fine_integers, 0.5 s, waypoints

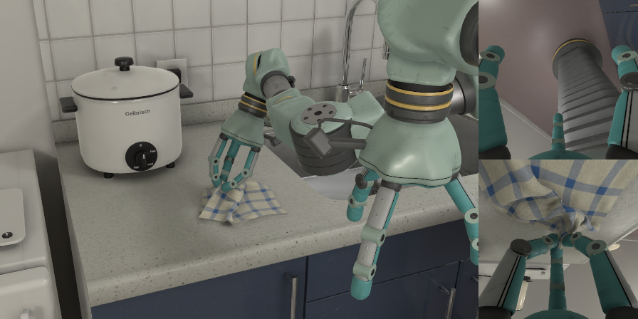R 457 -553 905, 44 8 -90, 30 93 23, 0, tips 0 -6 146, 7 7 146, -7 1 146. L 451 -22 1075, 0 0 -100, 0 -100 0, 142, tips 0 82 147, 71 -41 147, -71 -41 147. Camera 784 371 1398, -33 -85 -41, -93 37 0
45744,-55284,90457,4831,26579,2222,0,0,-604,14577,683,728,14636,-717,135,14566,45136,-2229,107539,-31398,4,14,14210,0,8202,14656,7110,-4105,14652,-7109,-4105,14653

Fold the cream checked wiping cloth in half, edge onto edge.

52893,-54429,88931,5557,30099,438,4200,0,2319,12361,-2748,-1539,11104,2785,-1571,11169,45199,-2201,107506,-31412,2,3,14210,0,8202,14656,7110,-4105,14652,-7109,-4105,14653
